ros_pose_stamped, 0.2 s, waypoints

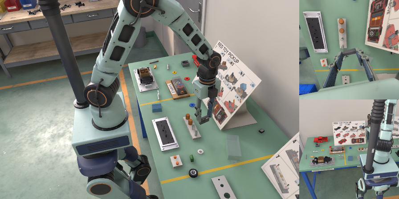R 432 -18 135, 0 -2 -100, 97 25 0, 48. Base. Camera 111 -692 835, 10 77 -63, 98 -20 -9
pose: {position: {x: 0.4322, y: -0.0184, z: 0.1350}, orientation: {x: 0.614, y: 0.789, z: -0.006, w: 0.006}}
gripper: {position: 0.0478}
base: {forward: 0.0000, left: 0.0000, turn_left: 0.000}

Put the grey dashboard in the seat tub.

pose: {position: {x: 0.4158, y: 0.0388, z: 0.1360}, orientation: {x: 0.624, y: 0.781, z: -0.003, w: 0.002}}
gripper: {position: 0.0387}
base: {forward: -0.0001, left: 0.0002, turn_left: 0.000}
